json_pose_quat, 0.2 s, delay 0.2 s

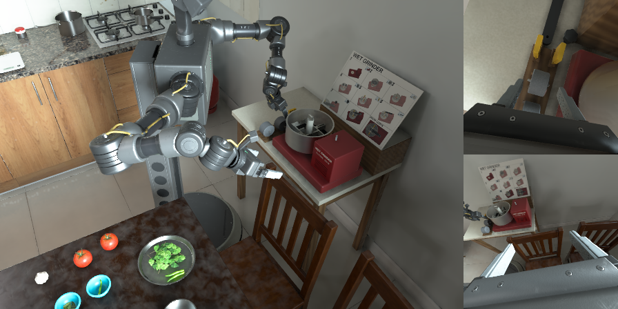R 355 -531 501, 68 44 -59, 58 -81 5, 110. L 472 259 124, 33 24 -91, 59 -81 0, 68. Base. Camera 296 -1383 1314, -4 74 -67, 100 4 -1
{"right": {"position": [0.355, -0.531, 0.501], "rotation": [0.116, -0.845, -0.282, -0.439], "gripper": 0.110}, "left": {"position": [0.472, 0.259, 0.124], "rotation": [0.063, -0.930, -0.303, -0.199], "gripper": 0.068}, "base": [0.000, 0.000, 0.000]}

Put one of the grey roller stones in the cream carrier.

{"left": {"position": [0.471, 0.260, 0.113], "rotation": [0.060, -0.934, -0.291, -0.200], "gripper": 0.065}}
